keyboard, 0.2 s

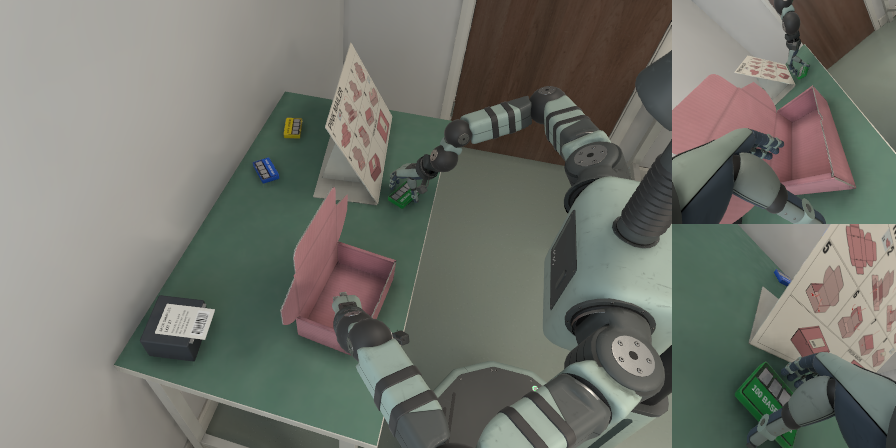R 198 1024 999, 1 100 -2, -74 2 67, 72, tips 13 -3 105, 18 80 106, 4 83 105, -11 81 102. L 31 901 499, -1 100 6, 15 6 -99, 81, tips 13 11 103, 17 -89 104, 3 -90 105, -10 -90 103. Base. Camera 1830, 0 76 65, 100 0 0

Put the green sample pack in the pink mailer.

R> f12 w1 x3 index 0 -3 0 middle 0 -3 0 ring 0 -4 0 L> x1
